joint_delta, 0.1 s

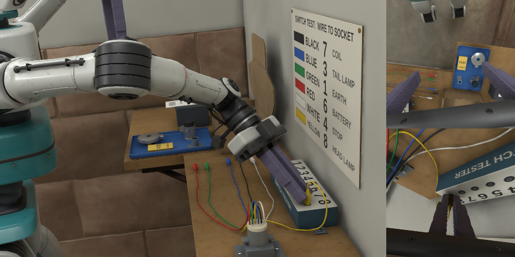R joints 102 50 -123 92 -127 79 -66, 577 -468 66, 34 -61 -71, 87 49 0, 11. L joints 127 16 -82 91 -53 105 -97, 342 26 351, 0 0 -100, 0 100 0, 128. Torso joints 362. Camera 135 -1183 507, 29 90 -33, 94 -34 -10

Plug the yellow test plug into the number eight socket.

R501500499504494504505515 L500501500502500499501500
